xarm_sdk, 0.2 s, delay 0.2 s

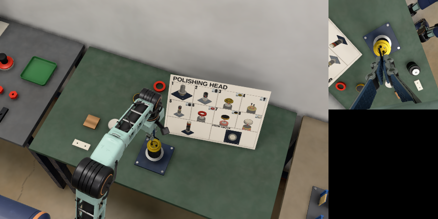R 466 -112 221, 0 0 -100, -92 38 0, 3. Base. Camera -153 -289 1614, 47 10 -88, 20 -98 0
arm.set_servo_cartesian([466.1, -111.6, 220.8, 180.0, 0.1, -112.5])
arm.set_gripper_position(19)
base.move(0.0, 0.0, 0.0)

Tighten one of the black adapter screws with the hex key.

arm.set_servo_cartesian([464.1, -109.6, 218.8, 179.9, -0.1, -163.3])
arm.set_gripper_position(0)
